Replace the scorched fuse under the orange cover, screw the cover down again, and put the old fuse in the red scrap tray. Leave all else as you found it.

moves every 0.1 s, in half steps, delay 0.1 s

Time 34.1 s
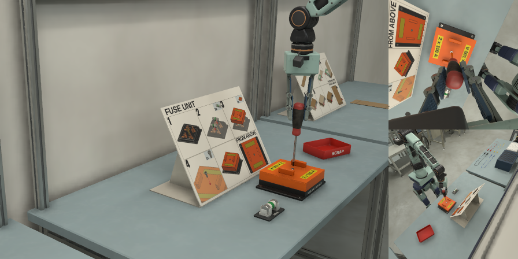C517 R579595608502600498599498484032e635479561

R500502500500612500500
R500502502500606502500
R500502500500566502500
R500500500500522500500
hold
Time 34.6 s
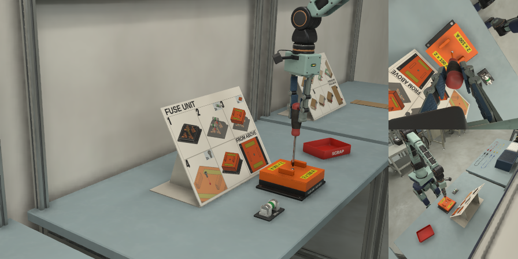C517 R579595608499600497547498411032e633478559

hold
R498502498
R496508498
R498514498
R500518498500492500500
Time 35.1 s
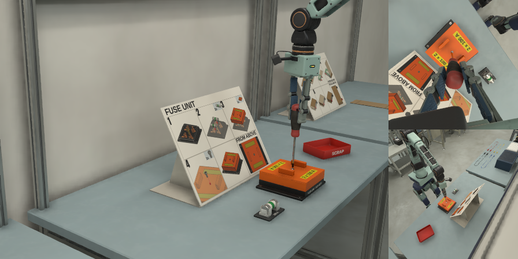C517 R578596608500600498545498411032e632479559

R500512498500452500500
R500510498500408500500
R500510498498390500500e511504519
R500510498498388500500e513504521
R502510498498384500500
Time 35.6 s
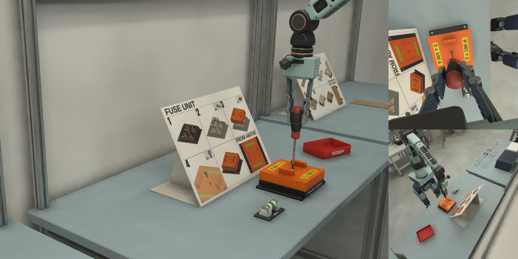C517 R578597608501600498591498458032e633479562

R502510498500382500500
R502510498498384500500
R502510498498384498500
R502510498498386498500
R502510498498386498500
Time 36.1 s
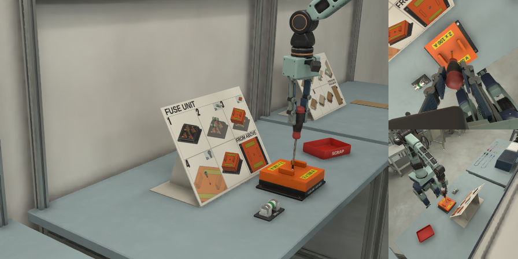C517 R579597608502600501579497562032e636479564

R502510500498386498500
R504510500498384498500e519506521
R504510500498386498500
R504510500498384498500
R502510502498386498500
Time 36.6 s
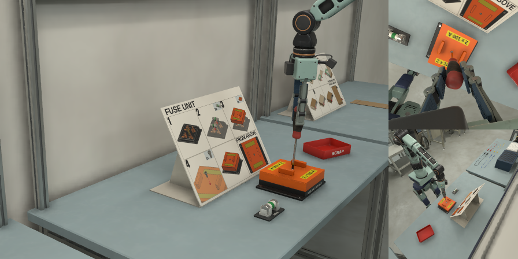C517 R579597608501600503483497598032e641479567

R502510502498384498500
R502510500500386498500
R500510500500384498500e524514534
R500510500500386498500e527518542
R500510502498384498500
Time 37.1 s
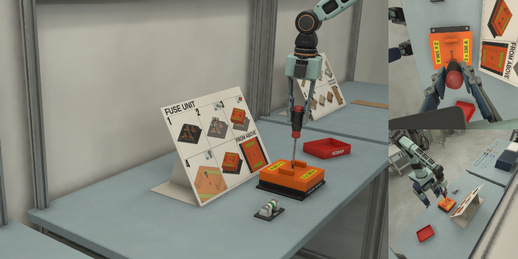C517 R579597608498600503405497531032e646481572

R500510502498384498500
R500510500500392500500
R502510500500434500500
hold
R500510502498496500500
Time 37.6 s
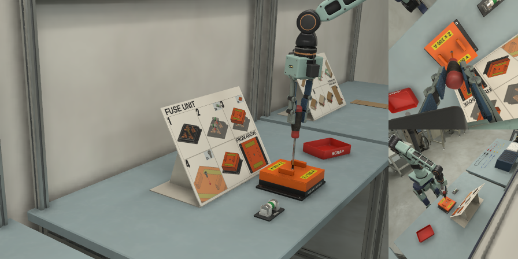C517 R579597609497600501414498450032e653485580

hold
hold
R500498500
R502488500500508500500
R502484500500548500500
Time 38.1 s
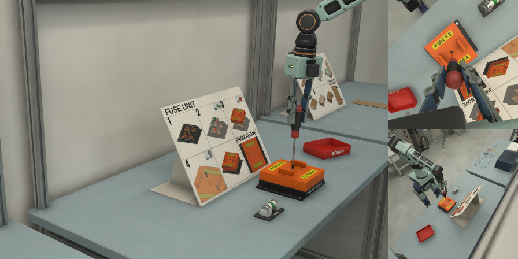C517 R579597609497600500413498450032e653486581

R502486498500590500500
R502494498500608500500
R502498500500612500500
R502498500500614500500
R500498498500612500500
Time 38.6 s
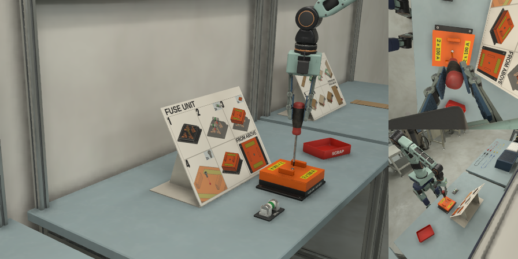C517 R579595608499600502407498536032e648481571

R500500498500614500500
R500500498500616500500e485498489
R500500498500614500500
R502500498500612502500
R500500498500614502500
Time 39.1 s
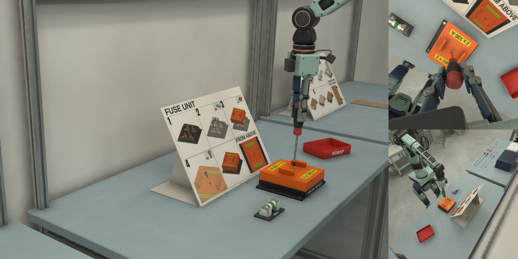C517 R579594608502600502488498599032e642479567

R498500498498614500500
R498500500498612500500
R498500500500616500500
R498498500500616502500
R498500500500614502500
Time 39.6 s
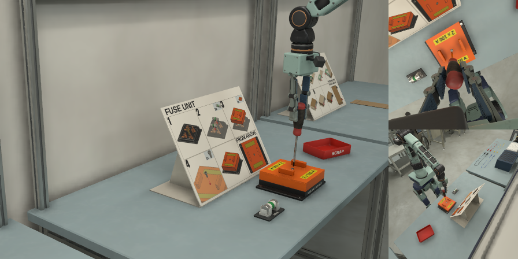C517 R579594608503600499583498556032e638479564

R500500502500612500500
R498500502500614500500e494500498
R498500500500614500500
R500500502500614502500
R500504502500612502500
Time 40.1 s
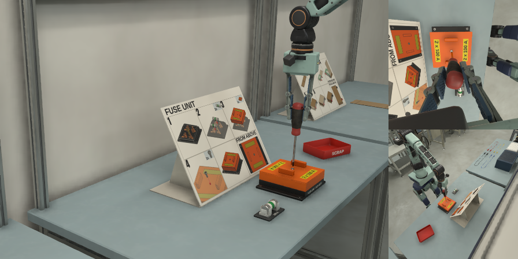C517 R578595608501600497589498454032e635479562

R500510502500606500500
R500516502500566500500
R500520500500514500500
R500514498500456500500
R500510496500408500500
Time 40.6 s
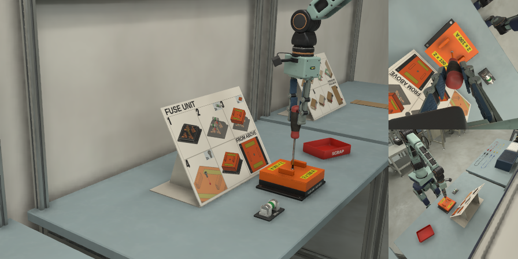C517 R578597608499600497551498414032e633479561

R500510498500388498500
R502510498500382498500e511506521
R502510498498382500500
R504510498498382500500
R502510496500384498500
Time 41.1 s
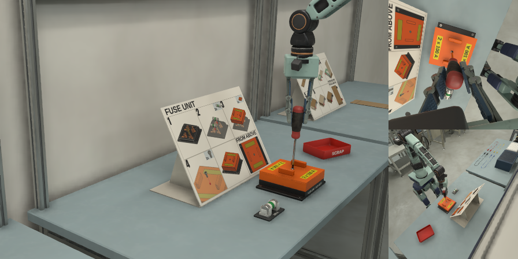C517 R579597608502600499600498500032e636479564

R502510496500382498500
R502512498498382498500
R504512500498384498500
R502512500498384498500e516506523
R502512500498382498500
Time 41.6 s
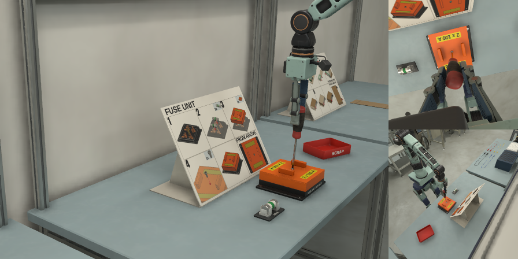C517 R579597608502600502546497589032e639479566

R504512500498384498500
R504512500500384498500
R502512500500386498500
R500512502498384496500e522512532
R500512502500384498500e526514536
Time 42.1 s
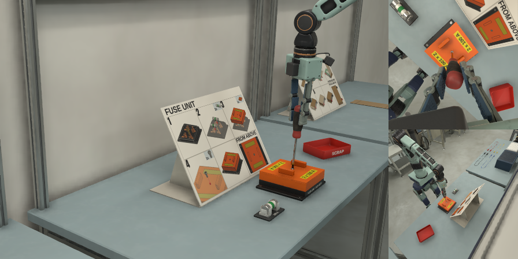C517 R579597608500600504443497582032e644480569

R502512502500384498500
R500512502500384498500
R500512502500382498500
R500512502500382500500
R500512500500392500500e533532550
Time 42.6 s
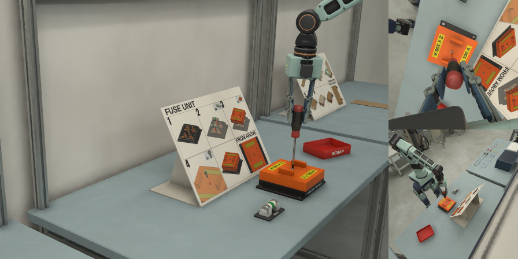C517 R579597609498600503401498488032e651484578

R500512500500430500500
R500512502
hold
R500512500498498500500
hold
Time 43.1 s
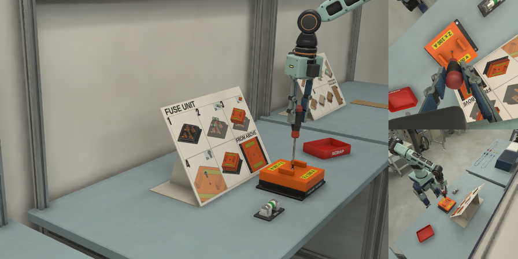C517 R579597609497600501414498450032e656488584

R500512500
R500510500
R500500500500498500500
R500488500500506500500
R500484500500548500500
R502486500500592500500
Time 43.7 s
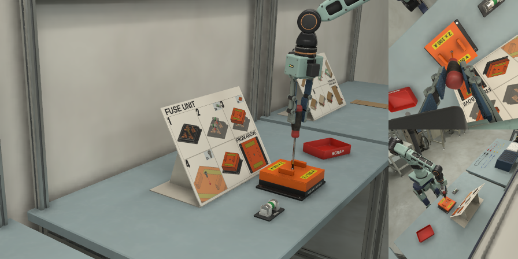C517 R579596609497600501413498451032e656487583

R502494498500610500500
R502498498500612500500
R502500500500612500500
R502498500500612500500
R500498498500614500500
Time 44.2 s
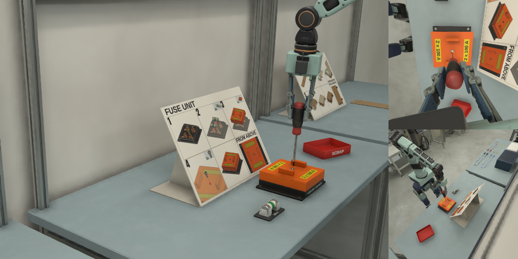C517 R579595608500600503411498545032e648481572

R500500498500614500500e481496487
R500500498498614500500
R500500498498614502500
R498500498500614502500
R498500498500612500500
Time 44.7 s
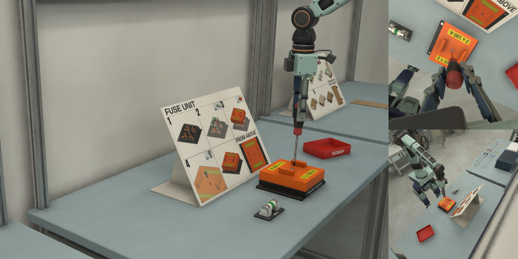C517 R579594608502600501499499600032e642480567

R498500498500612500500
R498500500500614500500
R498500500500614502500e492500495
R498500500500614502500
R500500502500614500500
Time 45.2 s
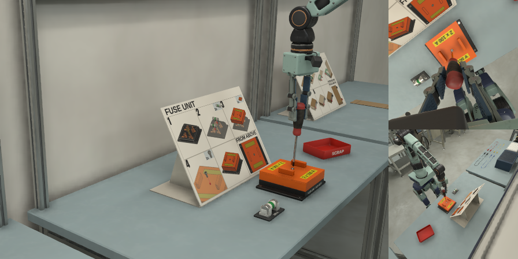C517 R579594607503600499588498548032e638479565

R498498500500614500500
R498500502500612502500
R500500502500616502500
R500504502500614502500
R500510502500606500500
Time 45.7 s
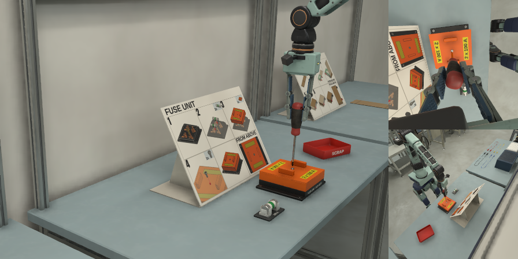C517 R578594608500600497583499444032e636479562

R500516502500564500500
R500520500500514500500
R500514498500454500500e505506518
R500512498500408500500
R502512498500386500500
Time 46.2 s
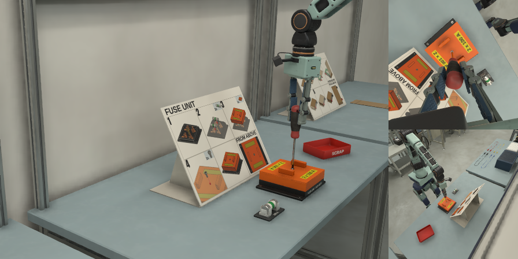C517 R578597608499600498557499418032e634479562

R500512498500384498500
R500512498500384498500
R502512498498382498500
R504512498498382500500
R504512498498384500500e515504519
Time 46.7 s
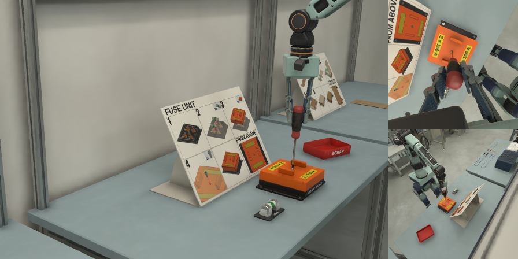C517 R578597608502600499599498512032e636480565

R502512498500382498500e516506523
R502512498498384498500e515506521
R504512500498384498500e515506519
R504512500498382498500
R502512500498382498500
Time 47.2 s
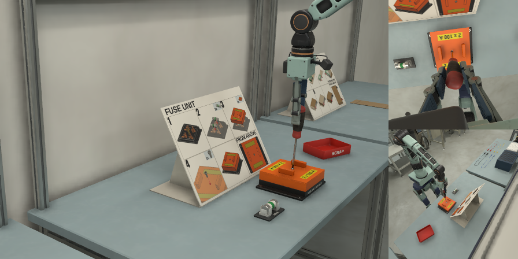C517 R579597608502600502537497593032e641480568

R502512500498384498500
R502512500500384498500
R502512500500386498500e526514532
R500512502498384498500
R502512502498382498500
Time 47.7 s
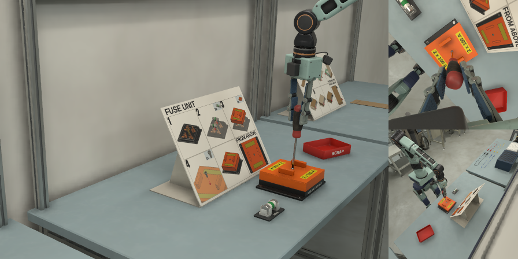C517 R579597608500600504435497576032e646481573

R500512502498382498500
R500514500500384498500
R500514500500386500500
R500514500498392500500e536536555
R500514502498432500500
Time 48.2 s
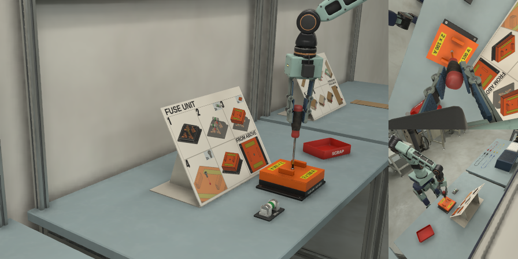C517 R579597609498600503403499477032e654486582

R500514502498474500500
hold
hold
R500502500
R500490500500506500500
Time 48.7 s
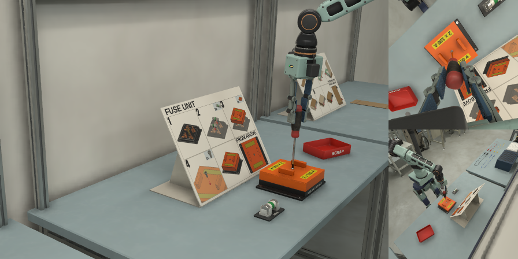C517 R579597609497600502414499449032e657489587

R502486500500546500500
R502486500500590500500
R502494500500608500500
R502498500500614500500
R502498498500614500500
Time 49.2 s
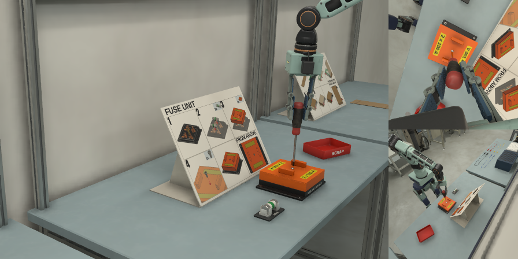C517 R579595609499600503400499504032e653484578

R502498498500612500500e476488474
R500500498500614500500
R500500498500612500500
R500500498500614502500
R500500498500612502500
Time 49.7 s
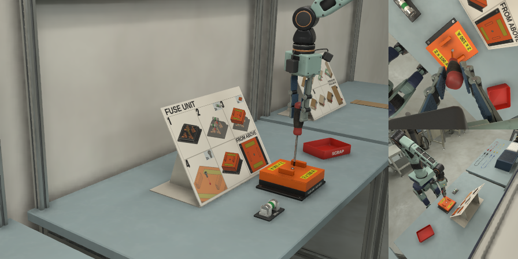C517 R579594608503600503458499591032e645481571

R500500498498614500500
R498500500498612500500
R498500500500612500500e488498493
R498500498500614500500
R498500500500614500500
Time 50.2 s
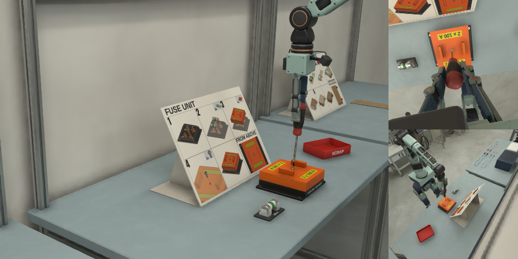C517 R579594608503600499560499580032e640480567

R498500500500614502500
R498500500500614502500
R500498502500616500500
R498498502500614500500e497498492
R498500502500612500500
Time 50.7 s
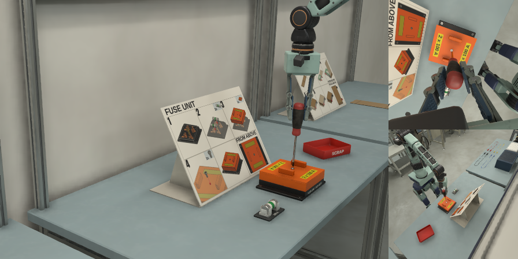C517 R579594608501600497599498484032e637479564

R500506502500614502500
R500510502500608502500
R500516500500566500500
R500520500500514500500
R500516500500456500500
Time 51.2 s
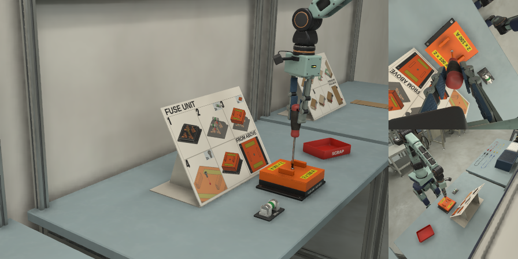C517 R578596608498600497546499411032e635479562

R500514500500408500500
R500514498500388498500
R500514498500384500500e510508523
R502514498500386500500e512506523
R502514498500384500500e511506521
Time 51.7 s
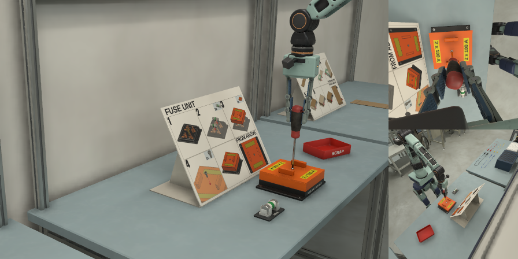C517 R578597608501600497595498468032e636480565

R502514498500382500500
R502514498498382500500
R502514500498382500500
R502514498498384498500
R502514498498382498500e518508523
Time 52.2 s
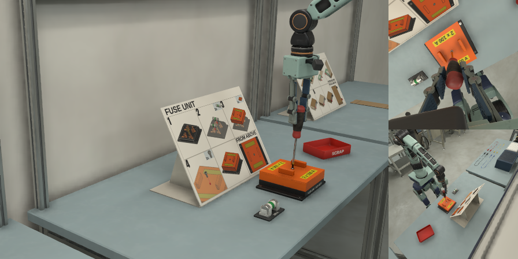C517 R579597608503600500572498569032e640480568

R504514500498380500500e522510526
R504514500498384500500e522510526
R502514500498384498500
R500514500498382498500
R502514500498384498500
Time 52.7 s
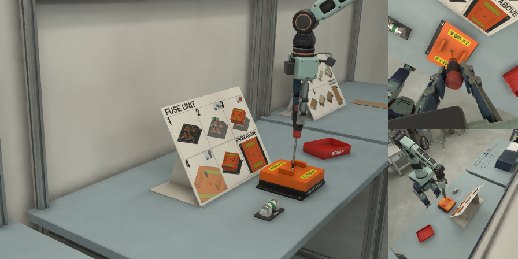C517 R579597608502600504472497596032e645481572

R502514500498382498500
R500514500498382498500e533524544
R500514502498384498500e537528553
R500514502498384498500e537532553
R500514500498384500500e536536555
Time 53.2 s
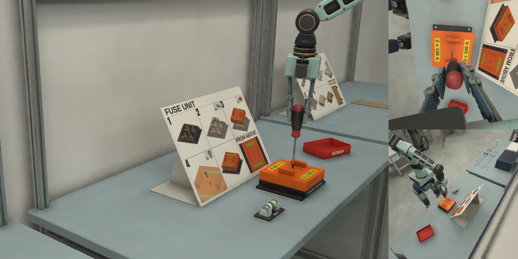C517 R579597609499600504402498520032e653485580

R500516500498390500500e535540552
R500516500498434500500e522528536
R502516500498476500500
hold
hold
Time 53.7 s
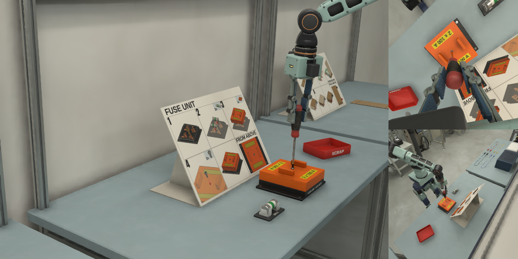C517 R579597609497600503414499450032e659491589

R502502502
R502492502498506500500
R502486500500546500500
R502486498500590500500
R500494498500610500500
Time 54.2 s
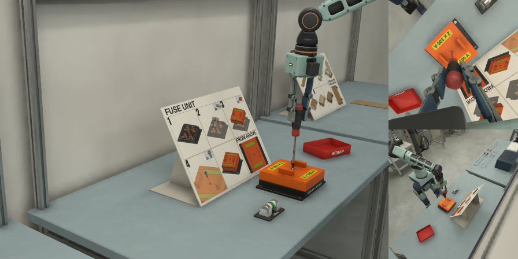C517 R579595609497600502407498463032e659489586

R500498500500612500500
R502498500500614500500
R502498498500614500500e472486472
R502500498500614500500
R502502498500614500500
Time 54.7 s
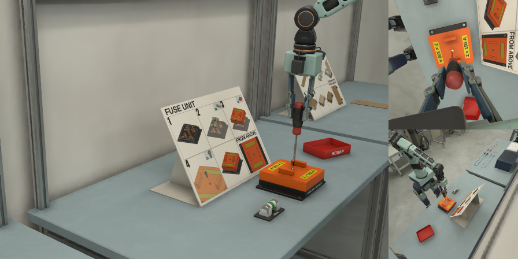C517 R579594608501600504423499563032e649482575

R500500498500612500500
R500498498500612500500
R500498498500616502500
R498500498500612502500e486498493
R498500498498614500500
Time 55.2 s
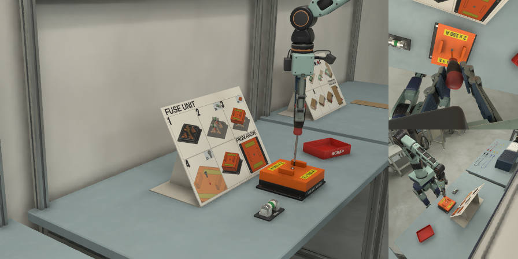C517 R579594608504600501520498598032e643480569

R498502500498614500500
R498500500500616502500
R498498500500614502500
R498500502500612500500
R498500502500614500500
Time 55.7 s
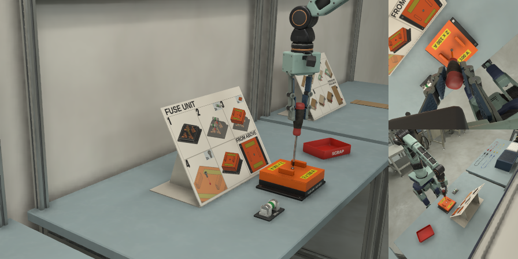C517 R579594607502600497596499528032e639480566

R498500502500616500500e497496490
R500500502500614502500
R500504504500612502500
R500510502500604500500
R500518500500566500500
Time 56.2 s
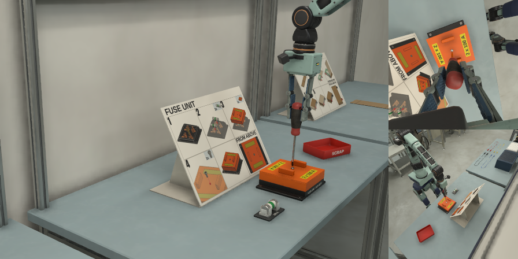C517 R578595608498600496570499428032e637479563

R500520500500516500500
R500514498500456500500
R500514498500408500500
R500516498500388500500e508510525
R500516498500382500500e510510527
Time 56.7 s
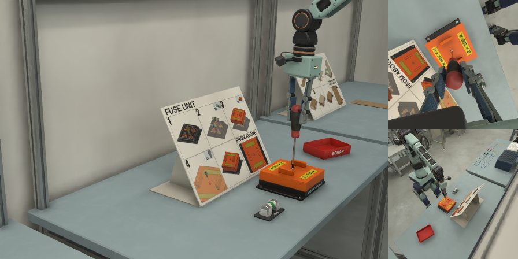C517 R578597608499600497573499431032e636479564

R502516496500382500500e510508525
R502516498500384500500
R502516498498384498500
R502516498498384498500
R504516498498384498500
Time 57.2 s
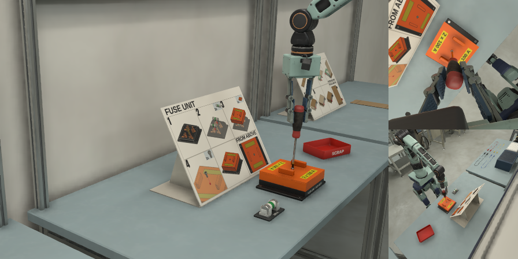C517 R579596608502600498594498533032e639480568

R504516498498384500500
R504516500498384498500e520512527
R502516500498382498500
R502516500498382498500
R502516500498382498500
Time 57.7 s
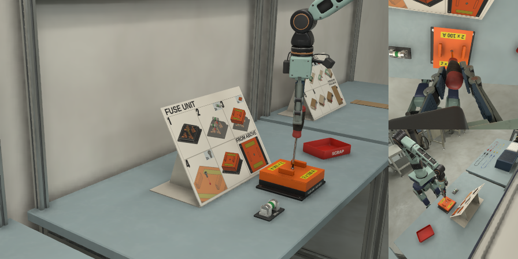C517 R579596608503600502516497599032e643481572

R502516500498382498500
R502516502498382498500e529518538
R502516502498384498500e533522544
R502516502498382498500e535526546
R500516500498382498500e535530548
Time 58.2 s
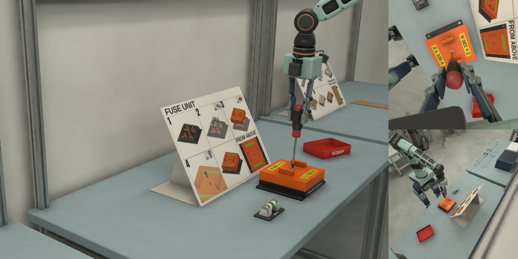C517 R579596608501600505420498560032e650484578

R500516500498384498500e537534553
R500516500498382498500e538540557
R500516502498392500500
R502516502498432500500
hold
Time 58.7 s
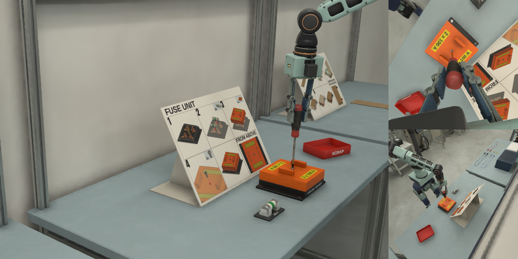C517 R579596609497600504409499458032e660492590

hold
hold
R500504500
R500492500500506500500
R502488500500546500500
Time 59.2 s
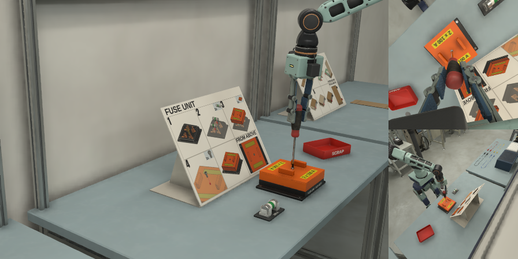C517 R579596609497600503414499450032e661493591

R504488500500590500500
R502494498500610500500
R500498500500612500500
R500498500500614502500e466478464
R502498498500614500500
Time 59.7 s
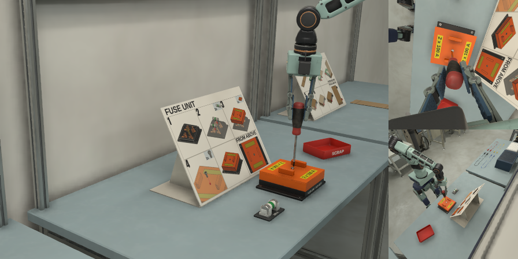C517 R579595609500600504403499525032e654485580

R502500498500614500500
R500500498500612500500
R500500498500612500500
R500500498500612500500e481496487
R500500498500614502500
